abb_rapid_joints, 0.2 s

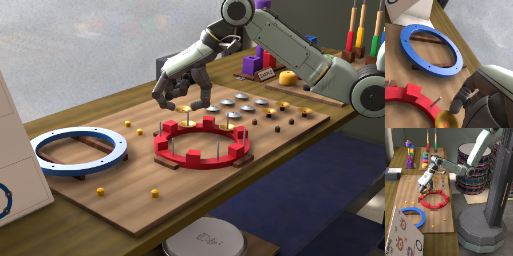R joints -23 20 104 8 -89 -11, 607 268 867, -1 -1 -100, 81 58 -1, 20, tips 23 29 129, 23 82 130, 8 54 79, -13 50 70. Torso joints 595. Camera -97 1175 1320, 55 -74 -40, -80 -60 1
MoveAbsJ [-22.6,19.8,104.3,7.5,-88.6,-10.8], vmax, fine, tool0;
g_MoveTo 19.7;
Set_thumb [22.9,28.9,129.2];
Set_index [23.3,81.8,130.2];
Set_middle [7.8,53.6,78.5];
Set_ring [-13.4,50.3,70.4];
Set_torso [594.6];

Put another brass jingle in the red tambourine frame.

MoveAbsJ [-25.2,23.6,97.1,6.2,-84.5,-9.3], vmax, fine, tool0;
g_MoveTo 15.3;
Set_thumb [23.0,30.8,127.6];
Set_index [23.8,78.2,129.0];
Set_middle [7.8,53.1,78.8];
Set_ring [-13.3,49.9,70.6];
